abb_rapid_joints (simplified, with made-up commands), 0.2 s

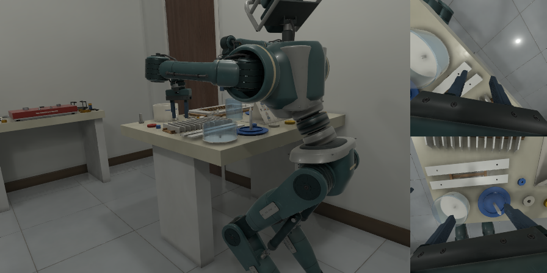R joints 113 39 -91 109 -68 97 -108, 395 -132 971, 0 0 -100, 0 -100 0, 110. L joints 97 26 -94 85 96 -90 -4, 508 103 862, 0 1 -100, 89 45 0, 50. Torso joints 262. Base. Camera -471 992 1055, 67 -71 -22, -74 -67 -6
T_ROB_R: MoveAbsJ [113.3,38.9,-91.3,109.4,-68.4,96.5,-108.5], v10, fine, tool0;
T_ROB_R: g_MoveTo 110.0;
T_ROB_L: MoveAbsJ [97.1,26.1,-94.5,85.2,96.2,-89.6,-4.4], v10, fine, tool0;
T_ROB_L: g_MoveTo 50.3;
Set_torso [262.5];
Set_base [0.0,0.0,0.0];

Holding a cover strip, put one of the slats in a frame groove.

T_ROB_R: MoveAbsJ [113.3,38.9,-91.2,109.4,-68.3,96.5,-108.5], v10, fine, tool0;
T_ROB_L: MoveAbsJ [95.2,17.1,-94.3,77.6,95.5,-88.3,-17.9], v300, fine, tool0;
Set_base [-0.1,-0.1,0.0];
